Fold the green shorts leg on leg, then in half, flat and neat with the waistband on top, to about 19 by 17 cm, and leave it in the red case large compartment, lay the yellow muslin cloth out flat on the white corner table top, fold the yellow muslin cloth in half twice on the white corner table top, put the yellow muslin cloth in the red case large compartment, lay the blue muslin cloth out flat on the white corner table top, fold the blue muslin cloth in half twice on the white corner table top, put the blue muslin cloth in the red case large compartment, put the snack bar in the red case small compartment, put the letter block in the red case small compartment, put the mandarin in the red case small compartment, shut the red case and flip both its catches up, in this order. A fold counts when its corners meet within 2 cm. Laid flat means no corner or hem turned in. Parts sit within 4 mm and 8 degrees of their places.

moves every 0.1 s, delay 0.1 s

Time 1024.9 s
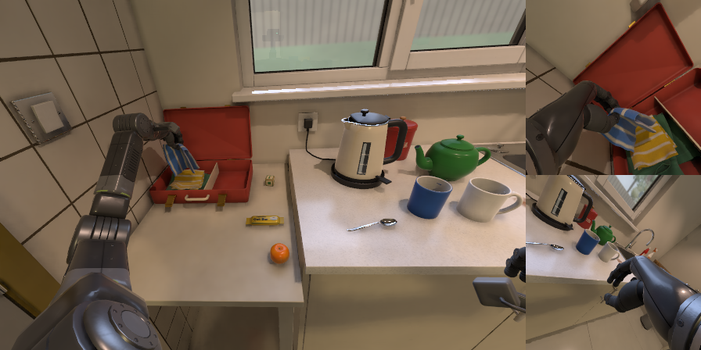C532 R595581297525591534554458573020t515529624i523564625m506565625r490540566l479539560e625557205 L420578435503592538492538408000t515459622i524445625m505446624r490457556l478458551e415582327 E543528

L500499483495500501500
L500499484495500501500
L500499484495500501500
L500499486496500500500
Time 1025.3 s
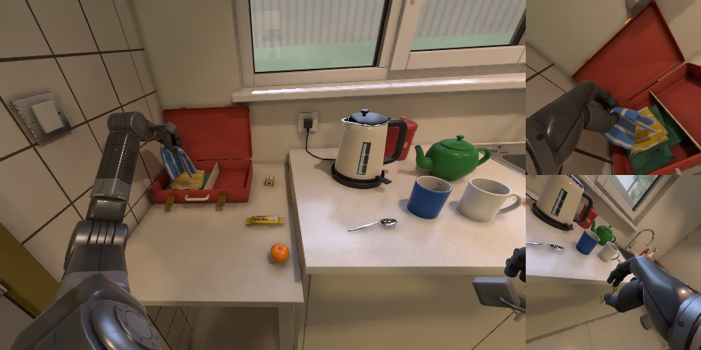C532 R595581297525591534554458573020t515529624i523564625m506565625r490540566l479539560e625557205 L420578428503595532491532406000t515459622i524445625m505446624r490457556l478458551e413583326 E543528

L500500487496500500500
L500503488496500500500
L500506490497500500500
L500507492498500500500
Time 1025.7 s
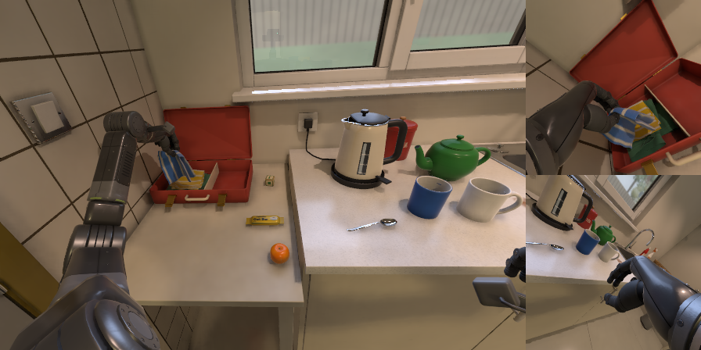C532 R595581297525591534554458573020t515529624i523564625m506565625r490540566l479539560e625557205 L420580424503596528492528404000t515459622i524445625m505446624r490457556l478458551e413585325 E543528

L501506494498500501500
hold
hold
L500499499
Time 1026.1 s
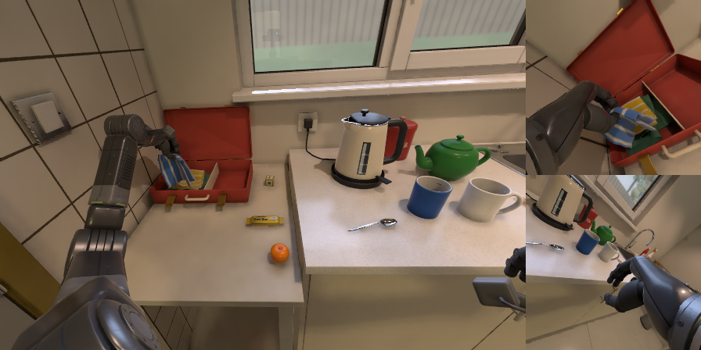C532 R595581297525591534554458573020t515529624i523564625m506565625r490540566l479539560e625557205 L420582422502597526491526404000t515459622i524445625m505446624r490457556l478458551e413587324 E543528

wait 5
L501498500
hold
hold
L501499499
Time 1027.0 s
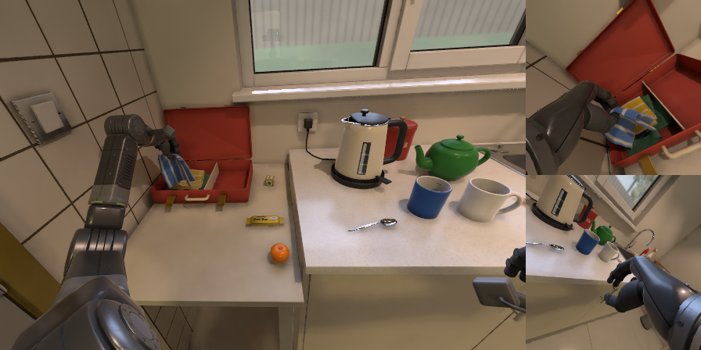C532 R595581297525591534554458573020t515529624i523564625m506565625r490540566l479539560e625557205 L420582423502597526491526404000t515459622i524445625m505446624r490457556l478458551e413586324 E543528

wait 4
L500499499
L500501500
L501502501
L501503502
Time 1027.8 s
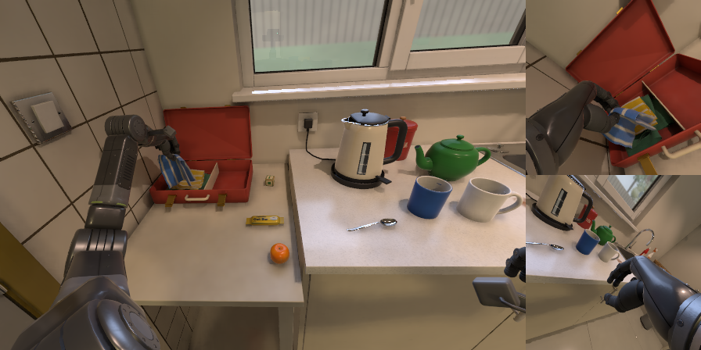C532 R595581297525591534554458573020t515529624i523564625m506565625r490540566l479539560e625557205 L420583423502597526491526404000t515459622i524445625m505446624r490457556l478458551e413587324 E543528

L501504503499500500500
L501505504
L500504504
L500504504
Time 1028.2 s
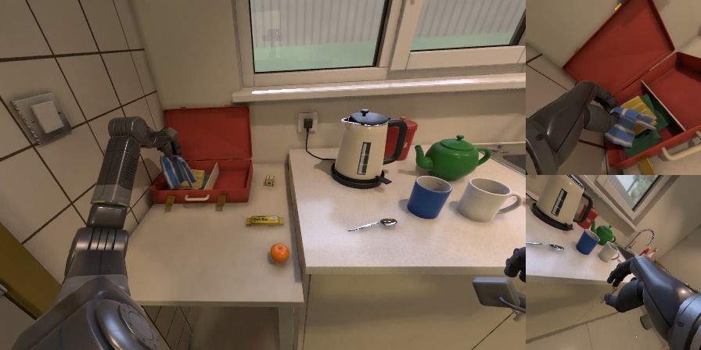C532 R595581297525591534554458573020t515529624i523564625m506565625r490540566l479539560e625557205 L420585425502597525491525404000t515459622i524445625m505446624r490457556l478458551e414586325 E543528

L500503504500500499500
L501503504
L501503504500500500500
L501503504
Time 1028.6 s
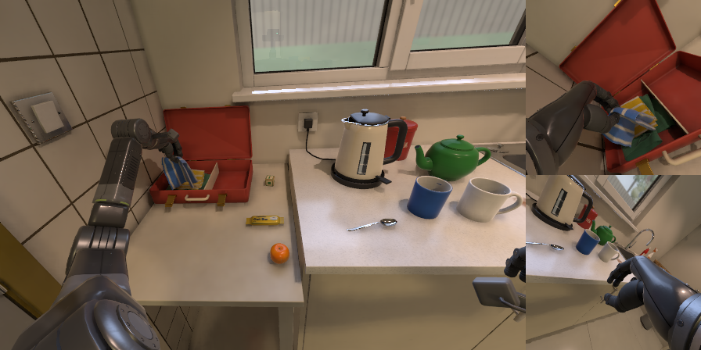C532 R595581297525591534554458573020t515529624i523564625m506565625r490540566l479539560e625557205 L420587427503597524492525403000t515459622i524445625m505446624r490457556l478458551e414586325 E543528

L500503504
L500503504501500500500
L501503504
L501503505
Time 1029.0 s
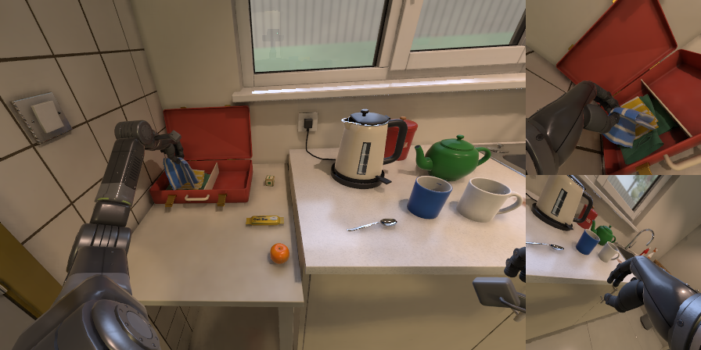C532 R595581297525591534554458573020t515529624i523564625m506565625r490540566l479539560e625557205 L420589429503597525492525404000t515459622i524445625m505446624r490457556l478458551e415585326 E543528

L501502505501500500500
L500502505
L501502505501500500500
L501503505501500500500
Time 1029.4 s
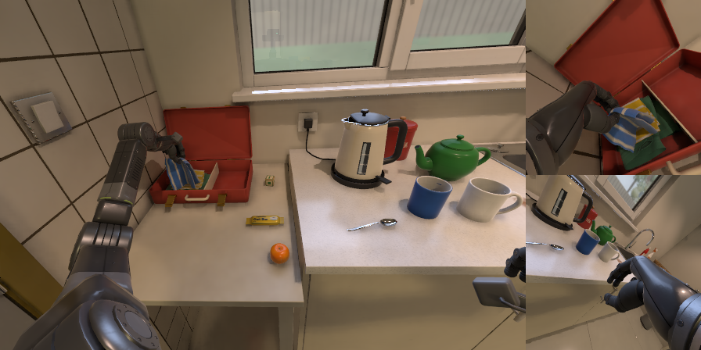C532 R595581297525591534554458573020t515529624i523564625m506565625r490540566l479539560e625557205 L420590431503597526491526404000t515459622i524445625m505446624r490457556l478458551e415585327 E543528

L501502505
L501502505501500500500
L500501505
L500502504501500500500
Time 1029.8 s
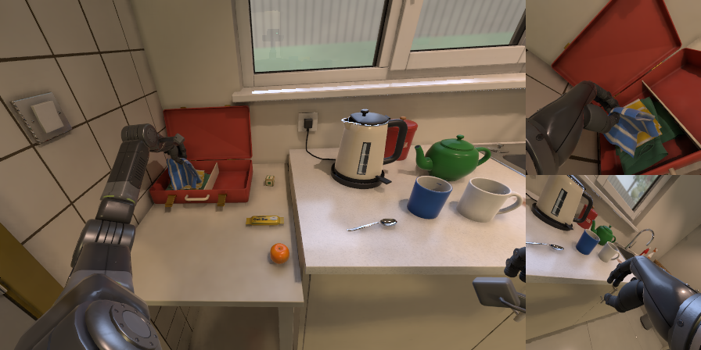C532 R595581297525591534554458573020t515529624i523564625m506565625r490540566l479539560e625557205 L420592434503596527492527404000t515459622i524445625m505446624r490457556l478458551e416584328 E543528

L500501503
L501500502
L501499501
hold
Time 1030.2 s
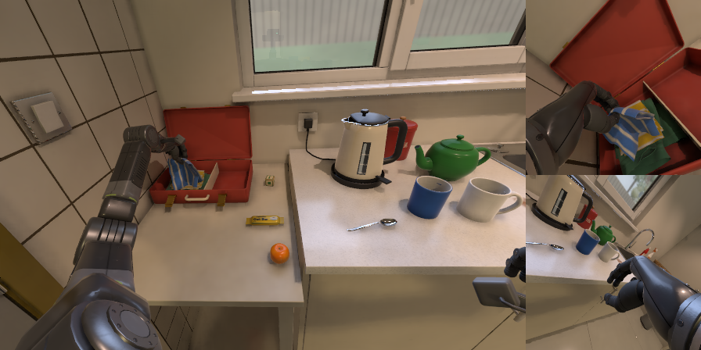C532 R595581297525591534554458573020t515529624i523564625m506565625r490540566l479539560e625557205 L420593436503596527491527404000t515459622i524445625m505446624r490457556l478458551e417584328 E543528

L500498499
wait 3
L500497497
L501494495
L501492492
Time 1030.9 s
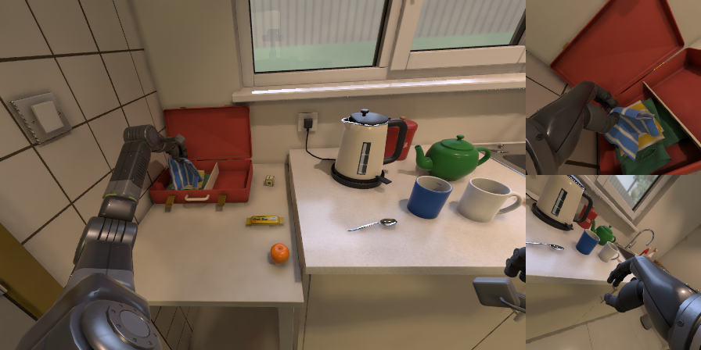C532 R595581297525591534554458573020t515529624i523564625m506565625r490540566l479539560e625557205 L420592435503596527492527404000t515459622i524445625m505446624r490457556l478458551e417584328 E543528

L501490490
L500489489499500500500
L500488489
L501487489
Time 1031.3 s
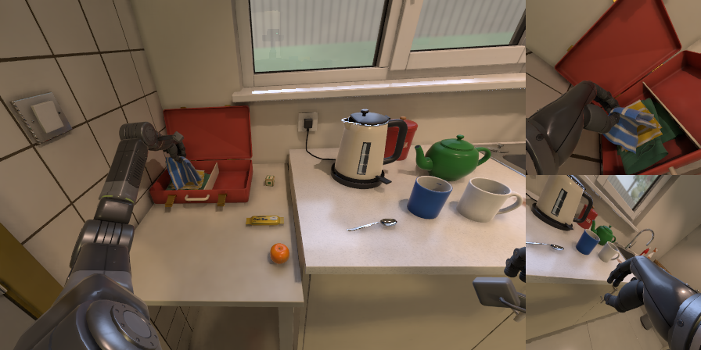C532 R595581297525591534554458573020t515529624i523564625m506565625r490540566l479539560e625557205 L420588432503596527492527404000t515459622i524445625m505446624r490457556l478458551e415584327 E543528

L501487490
L501486490499500500500
L500485490
L500485490499499500500
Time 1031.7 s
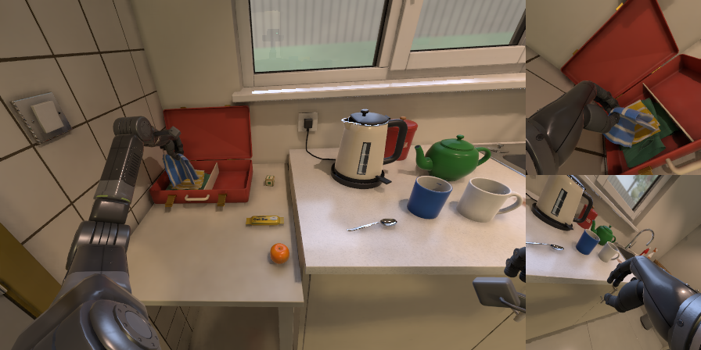C532 R595581297525591534554458573020t515529624i523564625m506565625r490540566l479539560e625557205 L421583427503597526492526404000t515459622i524445625m505446624r490457556l478458551e414584326 E543528

L500485490
L500485490
L500488490499500501500
L500490489499499500500
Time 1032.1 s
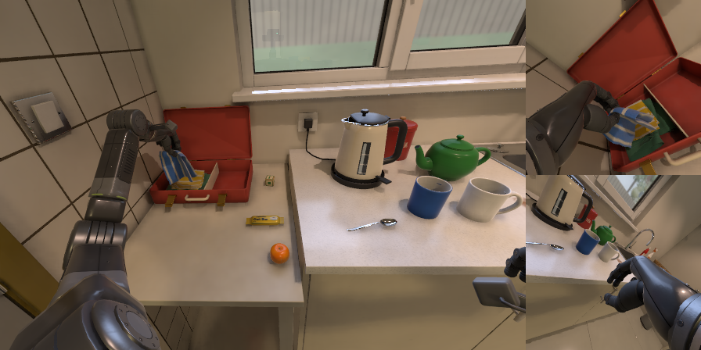C532 R595581297525591534554458573020t515529624i523564625m506565625r490540566l479539560e625557205 L420578424502597525492525404000t515459622i524445625m505446624r490457556l478458551e413583326 E543528

L500492488499499500500
L500494487499499500500
L500494486
L500495484499499500500
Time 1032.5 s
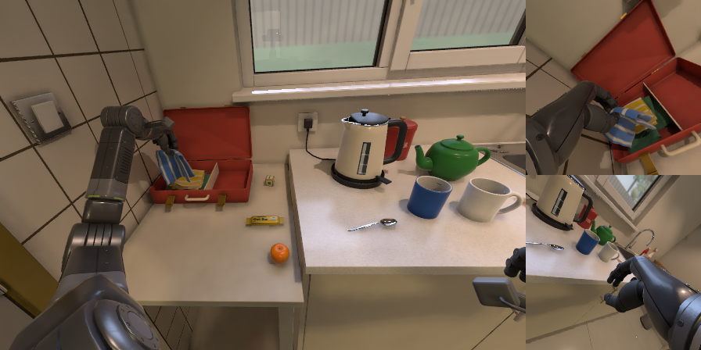C532 R595581297525591534554458573020t515529624i523564625m506565625r490540566l479539560e625557205 L420576419502597524494524403000t515459622i524445625m505446624r490457556l478458551e413584325 E543528

L500495483499499500500
L500496483499499500500
L500496484499499500500
L500498485
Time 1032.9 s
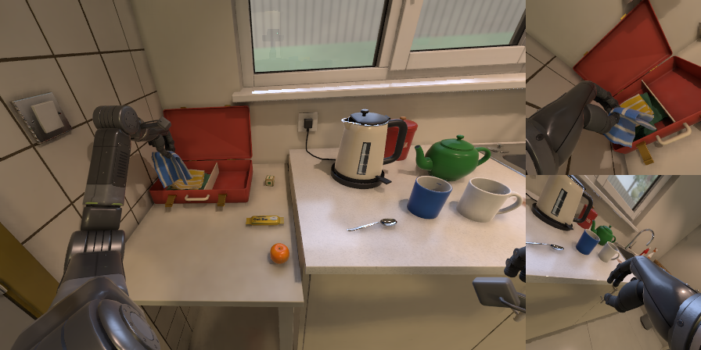C532 R595581297525591534554458573020t515529624i523564625m506565625r490540566l479539560e625557205 L420575413502597523495523403000t515459622i524445625m505446624r490457556l478458551e413587323 E543528

L500499485499499500500
L500502484
L500504484500499500500
L500508485500499500500
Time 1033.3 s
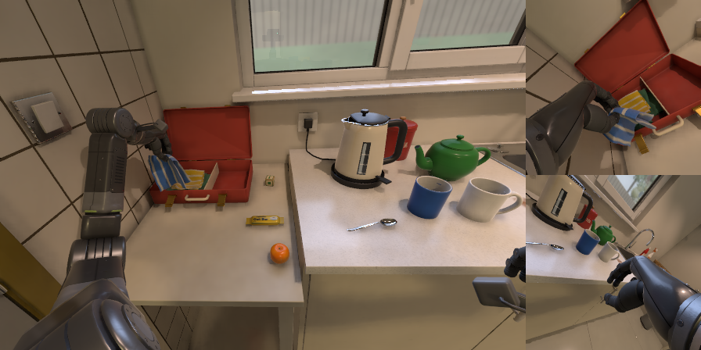C532 R595581297525591534554458573020t515529624i523564625m506565625r490540566l479539560e625557205 L420576407501597523497523403000t515459622i524445625m505446624r490457556l478458551e413592321 E543528

L500508488
L501510491500499501500
L501510495
L501511497e499508493
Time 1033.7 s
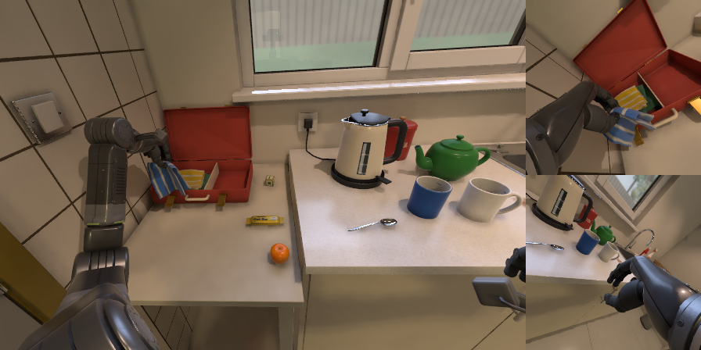C532 R595581297525591534554458573020t515529624i523564625m506565625r490540566l479539560e625557205 L420580404500597523498523403000t515459622i524445625m505446624r490457556l478458551e415597319 E543528

L500512497
L500513497
L500512498
L501510499
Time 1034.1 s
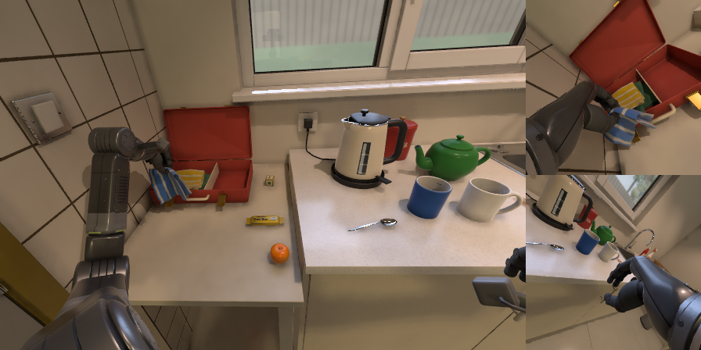C532 R595581297525591534554458573020t515529624i523564625m506565625r490540566l479539560e625557205 L419586403500597523498523403000t515459622i524445625m505446624r490457556l478458551e415601316 E543528

L501507499
L501504499
hold
hold
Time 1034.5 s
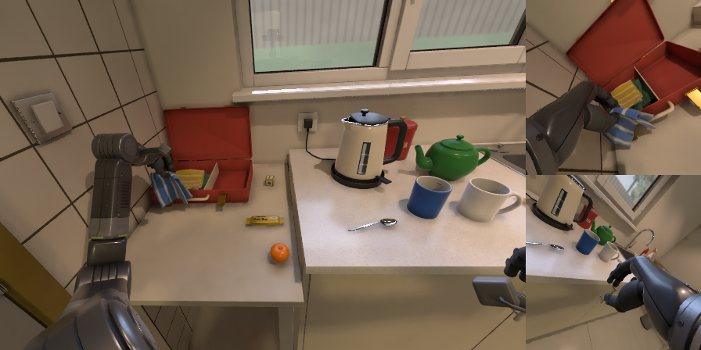C532 R595581297525591534554458573020t515529624i523564625m506565625r490540566l479539560e625557205 L419588403500597523498523403000t515459622i524445625m505446624r490457556l478458551e415602315 E543528

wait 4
L501499501
L501500503
L501501504
L500502505
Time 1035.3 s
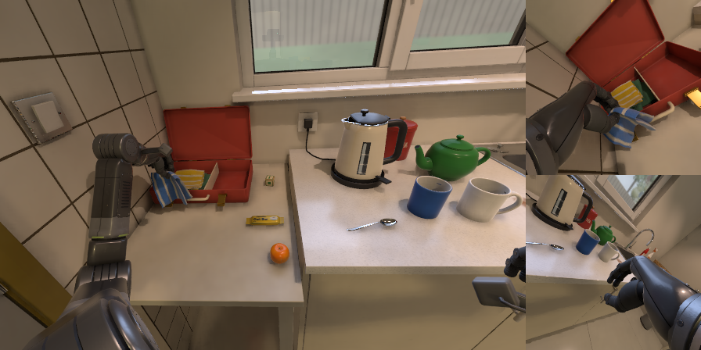C532 R595581297525591534554458573020t515529624i523564625m506565625r490540566l479539560e625557205 L420589404500597523498523403000t515459622i524445625m505446624r490457556l478458551e415602315 E543528

L500502506
L501502507501501500500
L501502507
L501503507
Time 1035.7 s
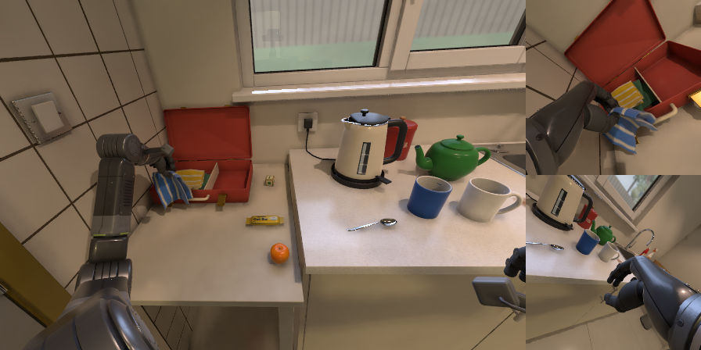C532 R595581297525591534554458573020t515529624i523564625m506565625r490540566l479539560e625557205 L420590407501597524497524403000t515459622i524445625m505446624r490457556l478458551e416602316 E543528

L501502507
L501502507
L501502506
L501502506501501499500
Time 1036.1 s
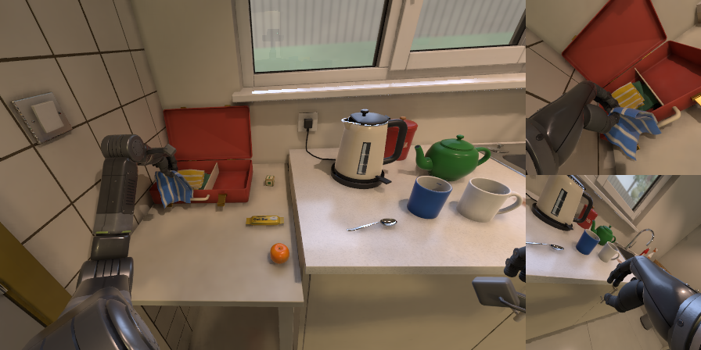C532 R595581297525591534554458573020t515529624i523564625m506565625r490540566l479539560e625557205 L420592410501597523497524403000t515459622i524445625m505446624r490457556l478458551e416601317 E543528

L501502507
L501502507501500500500
L501502507501500500500
L501502507502500500500
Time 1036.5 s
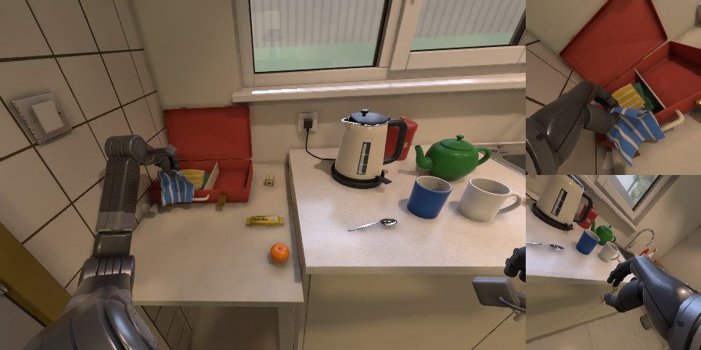C532 R595581297525591534554458573020t515529624i523564625m506565625r490540566l479539560e625557205 L420593413501597524496524403000t515459622i524445625m505446624r490457556l478458551e416600318 E543528

L501502507
L501502507
L500501507501501500500
L500502507
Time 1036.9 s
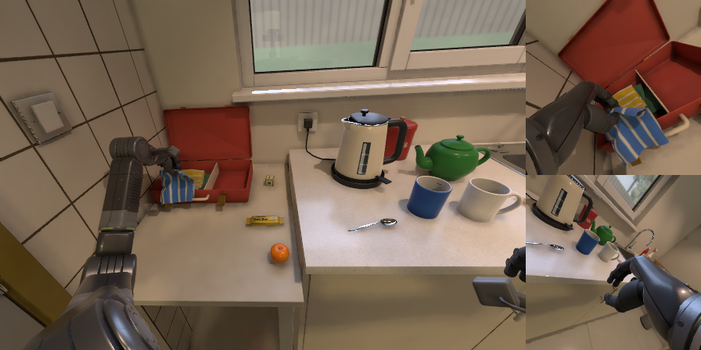C532 R595581297525591534554458573020t515529624i523564625m506565625r490540566l479539560e625557205 L420594417502597526496526403000t515459622i524445625m505446624r490457556l478458551e417600319 E543528

L501502507
L501502507501500500500
L501501507502500500500
L500502506
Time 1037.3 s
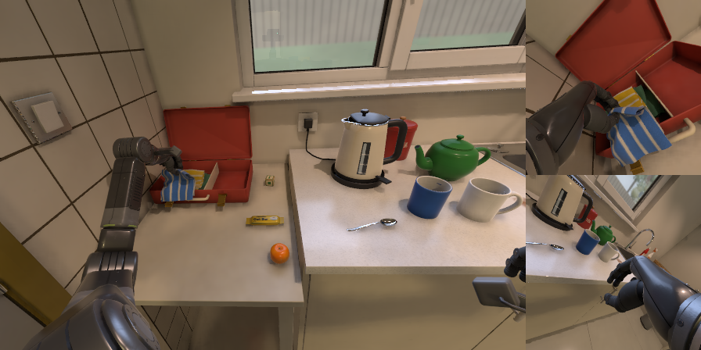C532 R595581297525591534554458573020t515529624i523564625m506565625r490540566l479539560e625557205 L420596420502596527495527404000t515459622i524445625m505446624r490457556l478458551e418599320 E543528

L500503506501501500500
L500502507502501500500
L500502507502501500500
L501502507
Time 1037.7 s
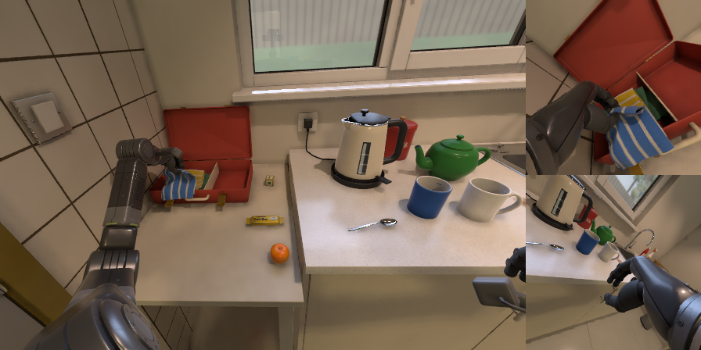C532 R595581297525591534554458573020t515529624i523564625m506565625r490540566l479539560e625557205 L420597423502596529494529404000t515459622i524445625m505446624r490457556l478458551e418599321 E543528

L501502507501501500500
L500502506502501500500
L500502506502501500500
L500502506502501500500
